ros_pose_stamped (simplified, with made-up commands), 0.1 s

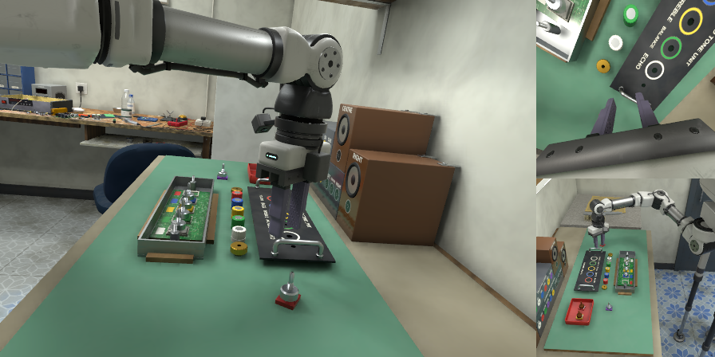R 747 -206 81, 0 0 -100, 81 59 0, 35. Base. Camera 579 -616 272, 29 92 -27, 95 -27 12
pose: {position: {x: 0.7468, y: -0.2057, z: 0.0814}, orientation: {x: -0.454, y: -0.891, z: -0.002, w: 0.001}}
gripper: {position: 0.0353}
base: {forward: 0.0000, left: 0.0000, turn_left: 0.000}

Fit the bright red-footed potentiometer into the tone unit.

pose: {position: {x: 0.7357, y: -0.2543, z: 0.0794}, orientation: {x: -0.521, y: -0.853, z: 0.003, w: 0.002}}
base: {forward: -0.0002, left: 0.0000, turn_left: 0.000}
